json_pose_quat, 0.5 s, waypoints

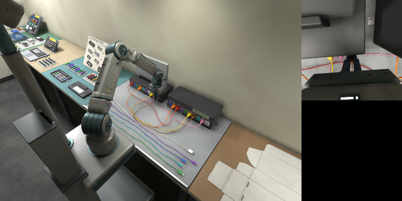R 602 67 54, -1 0 -100, -2 -100 0, 9. Base. Camera -180 -532 890, 58 49 -66, 64 -77 -1
{"arm": {"position": [0.602, 0.067, 0.054], "rotation": [0.001, 1.000, -0.008, -0.006], "gripper": 0.009}, "base": [0.000, 0.000, 0.000]}

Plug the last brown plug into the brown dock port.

{"arm": {"position": [0.620, 0.066, 0.054], "rotation": [0.001, 1.000, -0.008, -0.009], "gripper": 0.000}, "base": [0.000, 0.000, 0.001]}
